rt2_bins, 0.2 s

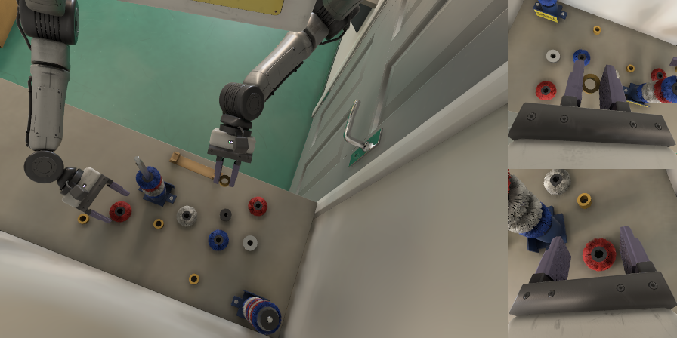R 304 -209 61, 29 79 -54, 94 -35 0, 66. L 243 57 201, 83 -8 -55, -9 -100 0, 24. Base. Camera 459 55 841, -36 9 -93, -9 99 13

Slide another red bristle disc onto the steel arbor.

0 132 131 125 129 128 127 75 129 98 150 129 129 106 196 128 128 128
